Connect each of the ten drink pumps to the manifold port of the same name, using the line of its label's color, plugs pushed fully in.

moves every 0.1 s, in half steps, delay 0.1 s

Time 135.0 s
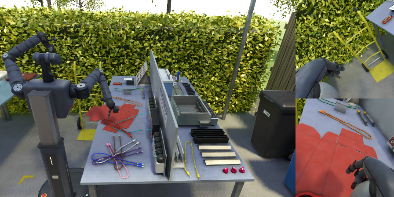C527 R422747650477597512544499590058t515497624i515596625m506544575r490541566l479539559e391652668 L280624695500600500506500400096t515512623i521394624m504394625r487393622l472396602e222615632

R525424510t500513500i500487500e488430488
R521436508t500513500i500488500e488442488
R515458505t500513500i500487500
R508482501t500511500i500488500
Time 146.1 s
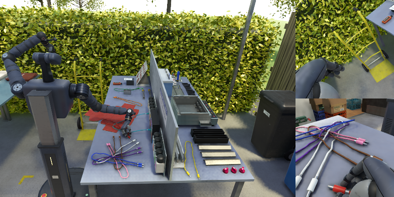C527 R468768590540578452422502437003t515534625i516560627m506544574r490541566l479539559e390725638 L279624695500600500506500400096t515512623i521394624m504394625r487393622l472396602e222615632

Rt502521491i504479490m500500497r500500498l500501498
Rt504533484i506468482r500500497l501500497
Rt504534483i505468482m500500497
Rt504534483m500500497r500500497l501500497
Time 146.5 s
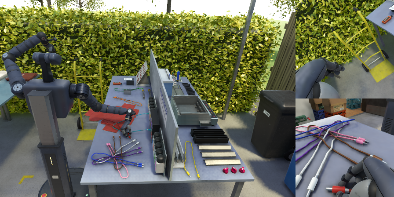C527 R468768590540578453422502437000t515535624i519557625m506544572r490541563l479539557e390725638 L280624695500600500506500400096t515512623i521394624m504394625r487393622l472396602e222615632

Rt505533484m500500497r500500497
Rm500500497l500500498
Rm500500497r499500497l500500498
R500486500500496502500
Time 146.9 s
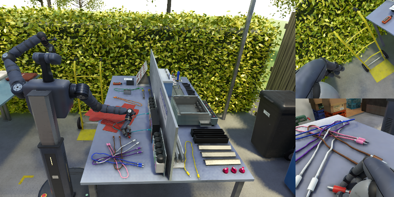C527 R468768590540578453422502437000t515535624i516557625m506544568r491540560l479539555e390725638 L280624695500600500506500400096t515512623i521394624m504394625r487393622l472396602e222615632

R500464502500490502500m500500497r500501497l500501498
R502452511498480502500t505529487i505473487m500500497l500501498
R505452519498470502500t503522492i503481492r500501498
R507462528498466502500t503516495i502486495m500500497r500501498l500501499
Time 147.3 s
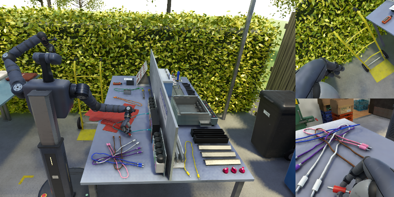C527 R469760592544579457430501429000t515536624i516558625m506544565r490541557l479540552e387724639 L280624695500600500506500400096t515512623i521394624m504394625r487393622l472396602e222615632

R510476536498464500500m500501498l500501499
R512486545498464500500t503517494r499501499
R516490549500464500500r499502499l500501499
R516490549500464500500
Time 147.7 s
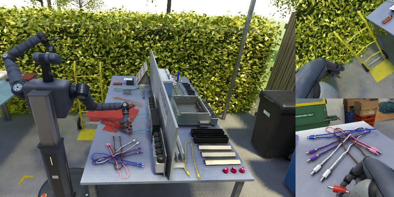C527 R471755601554579470452500412001t515535624i516558626m506545563r490542556l478541551e378724639 L280624695500600500506500400096t515512623i521394624m504394625r487393622l472396602e222615632

R514492549500464500500e473516481
R516492549500464500500e481530460
R516492549500464500500e489534449
R517492552500464500500t503519493i503482493e497532449
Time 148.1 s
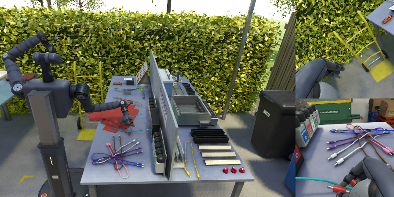C527 R475753613560579486478500403001t515535624i516558626m506545563r490543555l478542550e373728635 L280624695500600500506500400096t515512623i521394624m504394625r487393622l472396602e222615632

R520494558500464500500t504522491i504479491e509532451
R528494570500466500500t504526489i505476489e526528454
R535498581502470500500t504529487i505473486e539514476
R542502586502478500500t505531485i505469484
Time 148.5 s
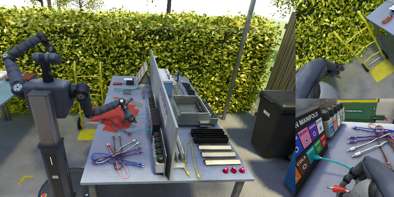C527 R480752628562579502504499400001t515536624i516558626m506545563r490543555l478542550e376734624 L280624695500600500506500400096t515512623i521394624m504394625r487393622l472396602e222615632

R548504587500486500500t505533483i507468482
R553502578500500500500i506468483
R558500565502512500500
R558500543502514500500
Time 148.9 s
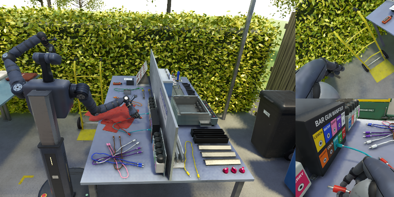C527 R491753647561579505509499400000t515536624i516558625m506545563r490543555l478542550e387730630 L280624695500600500506500400096t515512623i521394624m504394625r487393622l472396602e222615632

R553502519500508500500
R536504504500504500500
Rt505528487i505472486
Rt504520492i503479491m500500499
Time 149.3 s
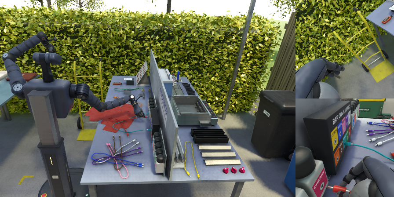C527 R501753651561579501503499400000t515536624i516558626m506545563r490543555l478542550e401723636 L280624695500600500506500400096t515512623i521394624m504394625r487393622l472396602e222615632

Rt503515495i502485494
hold
R500500500
Rm500500501
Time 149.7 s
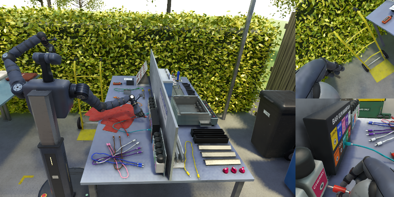C527 R500753651562579501503499400001t516535624i516558625m506545562r490543555l478542550e401723636 L280624695500600500506500400096t515512623i521394624m504394625r487393622l472396602e222615632

R502498500500498500500
R510498502502494500500
R518498503502492500500
R520498501
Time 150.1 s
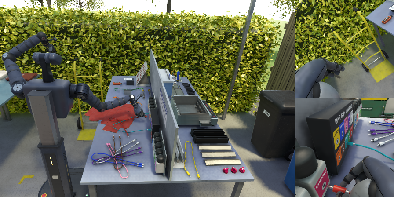C527 R502753651561579504506500400001t516535624i516558625m506545563r490543555l478542550e401723636 L280624695500600500506500400096t515512623i521394624m504394625r487393622l472396602e222615632

R520500501
R518500501
R516498501i503484494
Rt504520492i504480492
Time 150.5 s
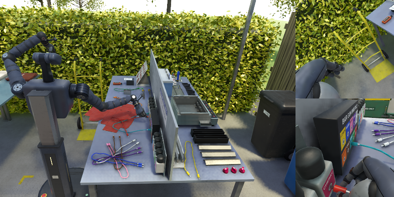C527 R505753652561579504507500400001t515535624i516559625m506545563r490543555l478542550e404722636 L279624695500600500506500400096t515512623i521394624m504394625r487393622l472396602e222615632

Rt504524490i504477490
R508502501t504527488i504474487
Rt505529487i503470485
Rt506532484i504467482
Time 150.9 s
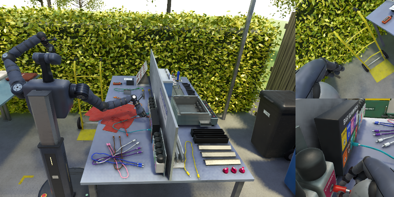C527 R506753651561579504507500400000t515537624i518559626m506545563r490543555l478542550e405721636 L279624695500600500506500400096t515512623i521394624m504394625r487393622l472396602e222615632

hold
hold
R497506504500506498500t504522491i504478490
R491510505500510498500t501505498i501495498
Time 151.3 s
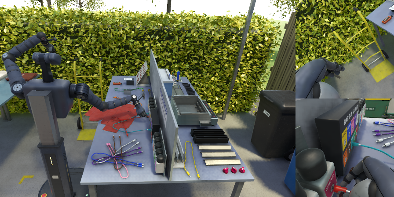C527 R506753652561579504507500400000t515537624i516558625m506545563r490543555l478542550e405721636 L279624695500600500506500400096t515512623i521394624m504394625r487393622l472396602e222615632

R491510503t499499500i499501500
R494504501500502502500t499498500i499502500
hold
hold
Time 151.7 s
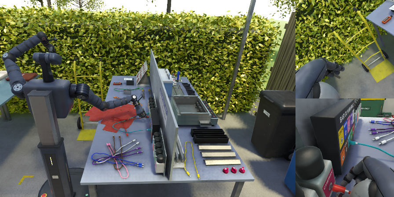C527 R505754652562579501502500400004t516534624i516561626m506545563r490543555l478542550e406721637 L280624695500600500506500400096t515512623i521394624m504394625r487393622l472396602e222615632

hold
Rt499500500
hold
hold
R498502500i500499499
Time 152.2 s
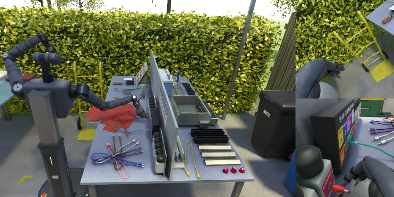C527 R505754652562579501502500400005t515533624i516561626m506545563r490543555l478542550e406721637 L280624695500600500506500400096t515512623i521394624m504394625r487393622l472396602e222615632

hold
hold
Ri500499500
R500500500t500501500i499500500m500498512r500497510l501497508
Rt501505499i500496499m500498510
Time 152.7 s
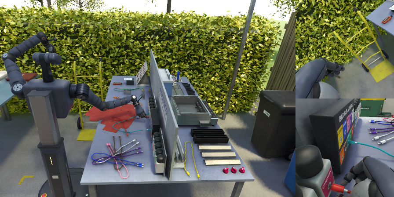C527 R505755652562579501502500400005t515533624i516561625m506545563r490543556l478542550e405721637 L280624695500600500506500400096t515512623i521394624m504394625r487393622l472396602e222615632

Rt502514496i502488496m500499506r500498506l501498505
Rt503524490i504477490m500501498r500501499l500501499
Rt504532485i506470485m500500497r500500497l501501497
Rm500500497r500500497
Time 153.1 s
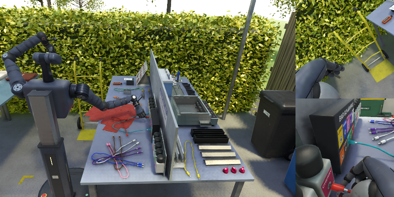C527 R505755652561579501502500400000t515536623i516560624m507544570r490541563l478540556e405721637 L280624695500600500506500400096t515512623i521394624m504394625r487393622l472396602e222615632

Ri506470484m500500497r500500497l501501498
Ri506470485m500500497l500500498
R504498501500502500500m500500497r500501497l500500498
R510496504500508500500m500500497l500500498
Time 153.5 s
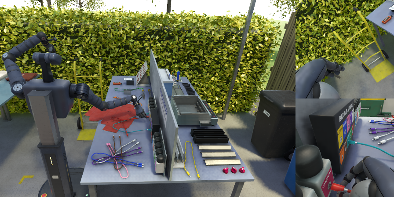C527 R505755652561579501502500400000t515537623i516559624m507544567r490541559l479540553e405721637 L280624695500600500506500400096t515512623i521394624m504394625r487393622l472396602e222615632

R515496507500514498500
R521498508500520498500m500501498r500501498l500501499
R525500508500520500500
R529500507500514500500
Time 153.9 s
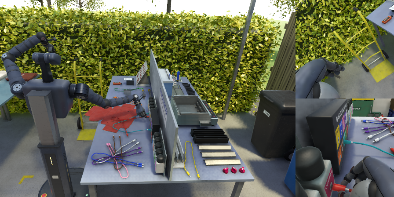C527 R506754653561579493489500401000t512539623i515561625m507544564r490542557l478541552e411716639 L279624695500600500506500400096t515512623i521394624m504394625r487393622l472396602e222615632

R530500505500506498500
R530502505
R530502505
hold
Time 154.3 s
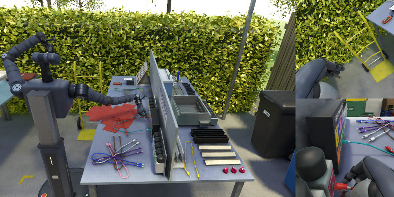C527 R507754654560579489483499401000t511543621i515565626m507545563r490542557l478541551e417710641 L278624695501600500506500400096t515512623i521394624m504394625r487393622l472396602e222615632

R528502503
hold
R526502502501498496500
hold
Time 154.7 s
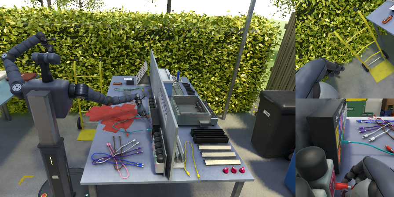C527 R507754654560579489483499401000t510544621i515565626m507545563r490542557l478541551e418709641 L278624695501600500506500400096t515512623i521394624m504394625r487393622l472396602e222615632

hold
R527500499
R527498497
hold
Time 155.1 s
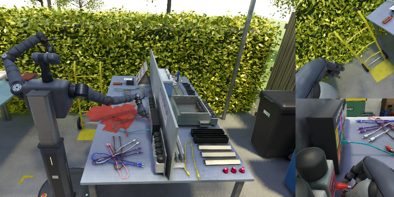C527 R508754654560579489483500401000t510543621i515565626m507545563r490542557l478541551e418709641 L278624695501600500506500400096t515512623i521394624m504394625r487393622l472396602e222615632

hold
hold
R507502495502486498500t508522488m500500499r500501499l500501499
R493502493502476498500t509521489i507465484
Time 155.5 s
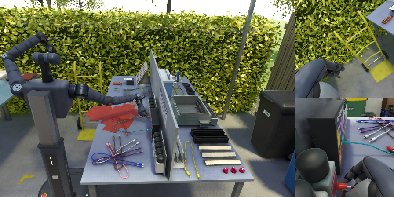C527 R508754654560579490484500401000t510544621i515565626m507545563r490542557l478541551e418709641 L279624695500600500506500400096t515512623i521394624m504394625r487393622l472396602e222615632

R493502493500482498500t507522489i506467485
R498502498
R506502501498500500500i505471487
R511502504498502500500
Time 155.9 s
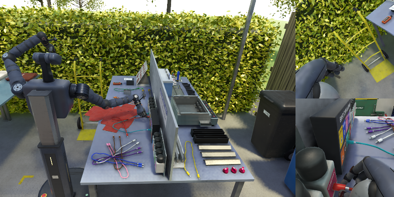C527 R507754653561579497494500400000t513540622i516562626m507545562r490543556l478542550e410717639 L280624695500600500506500400096t515512623i521394624m504394625r487393622l472396602e222615632

R513502504
hold
hold
hold
R508502499502494498500t502512495i502484495
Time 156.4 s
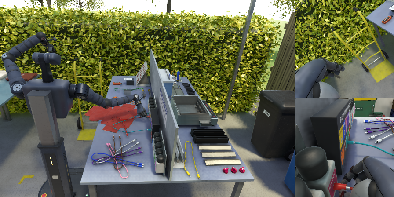C527 R508754653561579495493500400000t512541622i516563626m507545562r490543556l478542550e412715639 L279624695500600500506500400096t515512623i521394624m504394625r487393622l472396602e222615632

R505500495502488498500t500499500i500499500
R501500492500486500500t500499500i500501500
R500500490498486500500t500498500i500503500
Rt500499500i500503500
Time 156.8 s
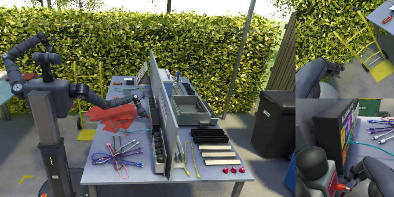C527 R507754653561579500500501400001t512538622i516564626m507545562r490543556l478542550e409718638 L279624695500600500506500400096t515512623i521394624m504394625r487393622l472396602e222615632

hold
R500500498500498500500t500501499i500499500
Ri500499500
hold
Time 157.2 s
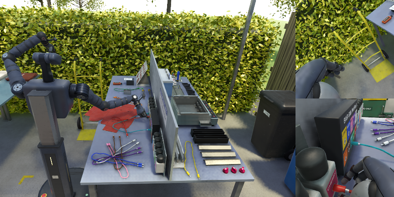C527 R507754652562579502504500400005t512535623i516567626m507545562r490543556l478542550e407720637 L280624695500600500506500400096t515512623i521394624m504394625r487393622l472396602e222615632

R498498498500502500500t500503499
R488490498500510500500
R478480500500520500500
R467472502500526500500
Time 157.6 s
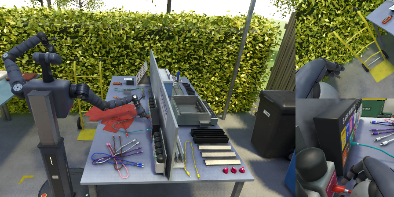C527 R507754652561579501502500400005t512535622i516566626m507545562r490543556l478542550e407720637 L280624695500600500506500400096t515512623i521394624m504394625r487393622l472396602e222615632

R461468501500530500500t501498500m500499502r500499502l500499501
R465472502500530500500t502494502m500499506r500498504l500499503
R473478501500524500500t502493502i499499499m500499509r500497505l501498506
R486488500500512500500t502494502m499500508r500499506l501499504
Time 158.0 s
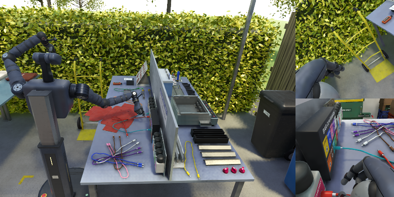C527 R499747652560579487479500402004t513535622i516566626m507544565r490542558l478541552e407715642 L280624695500600500506500400096t515512623i521394624m504394625r487393622l472396602e222615632

Rl501498504
Rr500500504l501499503
Rm500500502
Rr500500502l500500502 B501500500
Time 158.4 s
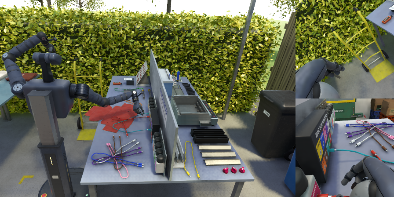C527 R497745651560579484474500403009t515530624i515565625m506543572r490541564l479539557e407714643 L280624695500600500506500400096t515512623i521394624m504394625r487393622l472396602e222615632

B509500500
Rr500500501l500500501 B523500500
B538500501
B548500501
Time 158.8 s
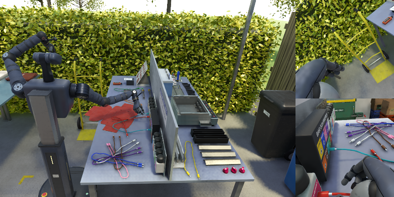C527 R497745655560579485474501403010t515529624i515565625m506543574r490541566l479539559e406714648 L280623698500600501506501400096t515512623i521394624m504394625r487393622l472396602e222615637

B552500501
R499500504 B549500501
B541500501
B528500501
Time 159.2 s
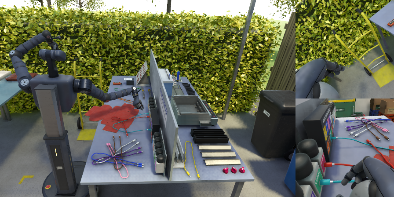C527 R495746679560579484474500403010t515529624i515565625m506543574r490540566l479539559e405714670 L277625723500600499507499400096t515512623i521394624m504394625r487393622l472396602e220615658

B512500501
hold
hold
hold
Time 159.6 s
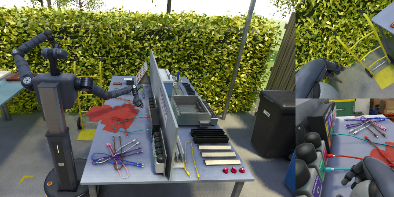C527 R494745687560579484475500403010t515529624i515565625m506543574r490540566l479539559e404714677 L277624730500600500507500400096t515512623i521394624m504394625r487393622l472396602e220615665

hold
hold
hold
hold
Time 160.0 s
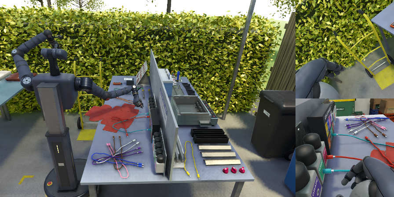C527 R494745686560579484475500403010t515529624i515565625m506543574r490540566l479539559e404714677 L277624729500600500507500400096t515512623i521394624m504394625r487393622l472396602e220615665

hold
R490504474500510500500
R481510448500520500500
R474514428500526500500e481518491
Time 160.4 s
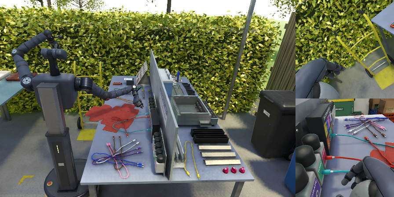C527 R494745684559579483472500404010t515529624i515565625m506543574r490540566l479539559e404715677 L277624728500600500507500400096t515512623i521394624m504394625r487393622l472396602e220615665

R472514416500530500500e476512498
R469514411500532500500e477506506
R469516409500534500500e483504503
R469516411500534500500e489500504
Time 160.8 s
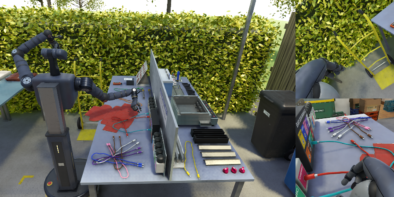C527 R487749665554579471452501412010t515529624i515565625m506543574r490540566l479539559e399718676 L277624729500600500507500400096t515512623i521394624m504394625r487393622l472396602e220615665

R469516411498534502500e496502497
R469516411498532502500e502508490
R471514410500532500500e507500497
R471514410500534500500e511500498
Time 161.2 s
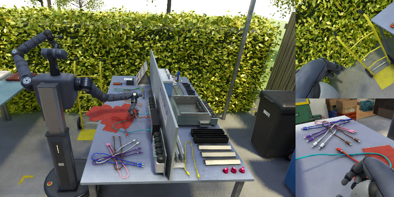C527 R480752645545579458431500427010t515529624i515565625m506543574r490540566l479539559e397719675 L277624729500600500507500400096t515512623i521394624m504394625r487393622l472396602e220615665

R469516411500534500500e517508487
R471516410500532500500e520510479
R471514410500532500500e528496491
R471516410500534502500e532494489
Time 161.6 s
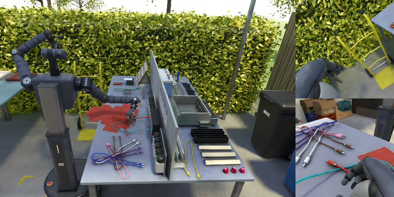C527 R473756624533579448415501447010t515529624i515565625m506543574r490540566l479539559e400720673 L277624729500600500507500400096t515512623i521394624m504394625r487393622l472396602e220615665

R471516412500532502500e535504476
R475512423498528500500
R482510440500522500500
R489506468500512500500
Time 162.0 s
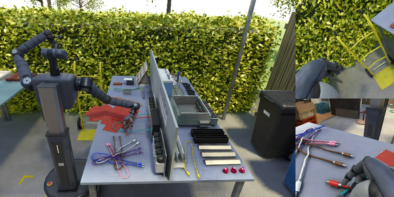C527 R467759605520579441405500469010t515529624i515565625m506543574r490540566l479539559e407721668 L277624729500600500507500400096t515512623i521394624m504394625r487393622l472396602e220615665

R495500491
hold
hold
hold
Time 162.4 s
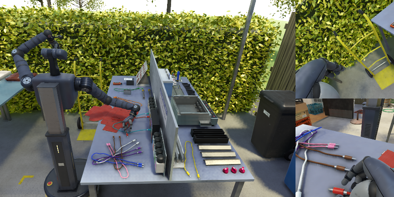C527 R465760600516579440403500474010t515529624i515565625m506543574r490540566l479539559e409721666 L277624729500600500507500400096t515512623i521394624m504394625r487393622l472396602e220615665

hold
R493510491502492498500
R484522485503486496500
R486526489500488498500
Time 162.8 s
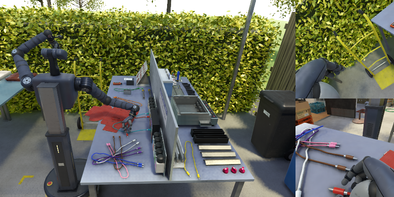C527 R464762599519579442405501470010t515529624i515565625m506543574r490540566l479539559e408722666 L277624729500600500507500400096t515512623i521394624m504394625r487393622l472396602e220615665

R493526495500494498500
R499526496
R500524498
R500514500
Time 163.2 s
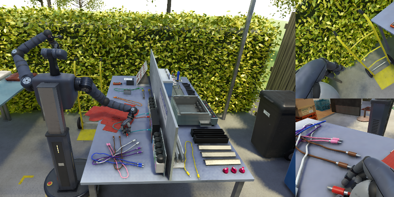C527 R463767598523579443406503466010t515529624i515565625m506543574r490540566l479539559e404725665 L277624729500600500507500400096t515512623i521394624m504394625r487393622l472396602e220615665

hold
Rt500502500i500499500
Rt500507499i500495499m500500498r500500498l500500498
Rt501513497i501489497m500500497r500500497
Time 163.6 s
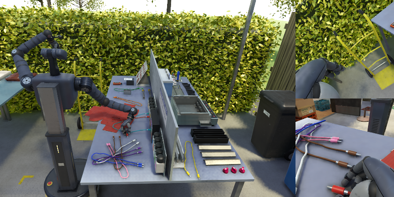C527 R463768598523579443406503466009t515530624i516564625m506543574r490540566l479539559e403725665 L277624729500600500507500400096t515512623i521394624m504394625r487393622l472396602e220615665

Rt502522492i503479492m500500497l501500497
Rt503530486i505472486m500500497r500500497
Rm500500497r500500497l501501497
Ri505472487m500500497
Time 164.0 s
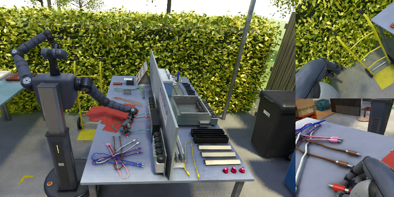C527 R463768598523579443406503466000t516536623i516559624m506543570r490540562l479539556e403725665 L277624729500600500507500400096t515512623i521394624m504394625r487393622l472396602e220615665

Rt502524489i504475488m500500497r500500497l500500498
Rt502525488i504473487m500500497l500500498
Rt503527487i505472486m500500497r500501497l500500498
Rm500500497l500501498
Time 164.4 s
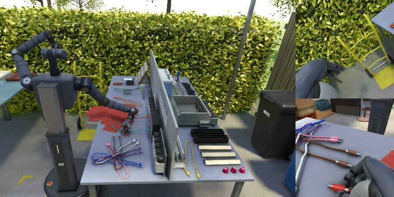C527 R463768598523579443406503466000t516537623i517559624m506543567r490540559l479539554e403725665 L277624729500600500507500400096t515512623i521394624m504394625r487393622l472396602e220615665

Rm500501498
Rm500501498r499501498l500501499
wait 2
R505478495500496502500m500501500r500501499l500501499
R512458488500492502500
